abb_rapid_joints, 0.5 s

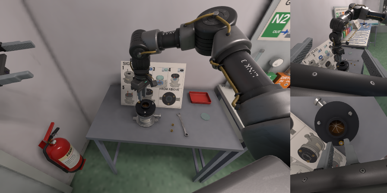R joints 110 17 -117 85 -71 21 124, 585 -175 188, 0 0 -100, -55 84 0, 24. L joints 65 41 -23 92 -63 41 -131, 554 181 476, 0 -100 4, -94 -1 -34, 110. Torso joints 754. Base. Camera 128 -28 635, 69 -25 -68, -34 -94 0
T_ROB_R: MoveAbsJ [109.7,16.9,-117.0,84.7,-70.7,20.9,123.7], vmax, fine, tool0;
T_ROB_R: g_MoveTo 24.2;
T_ROB_L: MoveAbsJ [65.0,41.4,-22.9,92.4,-62.7,41.2,-130.6], vmax, fine, tool0;
T_ROB_L: g_MoveTo 110.0;
Set_torso [753.6];
Set_base [0.0,0.0,0.0];

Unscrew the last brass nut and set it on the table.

T_ROB_R: MoveAbsJ [104.8,12.9,-119.6,78.4,-67.1,19.0,132.1], vmax, fine, tool0;
T_ROB_L: MoveAbsJ [65.0,41.4,-22.8,92.3,-62.7,41.3,-130.7], vmax, fine, tool0;
Set_base [0.1,0.0,0.0];
